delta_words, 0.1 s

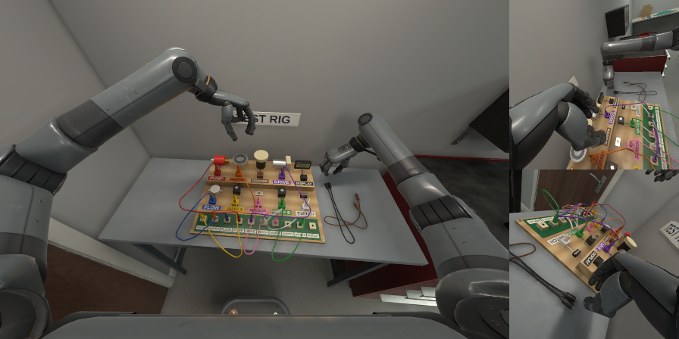R 330 557 477, -1 100 -1, -100 -1 -5, 22, tips 17 28 123, 25 66 124, 6 66 124, -13 40 67. L -39 312 422, 19 94 -28, -81 -1 -59, 36, tips 17 -20 124, 26 -73 125, 6 -73 124, -13 -41 67. Base. Head 0 49. Camera 643, 0 75 66, 100 0 0

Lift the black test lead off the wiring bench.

R left 2 down 5 tipaway 0t500500500i500500500m500500500r500500500 L right 1 up 1 near 1 tipaway 0 close 1t500500500i500500500m500500500r500500500 B500500500
